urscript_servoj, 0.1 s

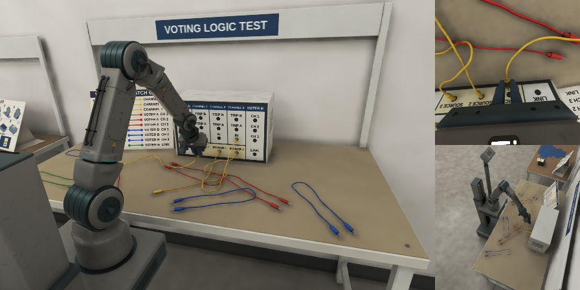R joints 15 22 4 117 22 12 -32, 599 -81 49, 50 1 -86, -1 100 0, 10. Torso joints 454. Base. Camera -413 -493 544, 88 28 -39, 29 -96 -4
servoj([0.2555, 0.3861, 0.0756, 2.0442, 0.3866, 0.2098, -0.5627])
rq_move(231)
set_torso([0.454])
set_base([0.000, 0.000, 0.0000])

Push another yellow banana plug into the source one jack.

servoj([0.2150, 0.4121, 0.0378, 1.9844, 0.3641, 0.2562, -0.5346])
rq_move(255)
set_base([0.000, 0.000, 0.0004])
